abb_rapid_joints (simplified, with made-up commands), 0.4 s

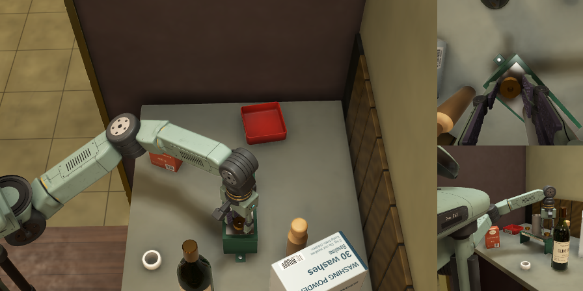R joints -3 108 77 71 77 108 95, 703 -330 127, 0 0 -100, -22 97 0, 41. Torso joints 604. Base. Camera 300 -946 1442, 30 52 -80, 84 -55 -4
MoveAbsJ [-3.0,107.7,76.9,71.3,76.6,107.8,94.6], v10, fine, tool0;
g_MoveTo 41.4;
Set_torso [603.6];
Set_base [0.0,0.0,0.0];

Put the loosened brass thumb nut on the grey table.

MoveAbsJ [-3.2,108.0,77.2,71.5,76.2,107.5,145.4], v10, fine, tool0;
Set_torso [602.6];
Set_base [0.1,0.2,0.0];
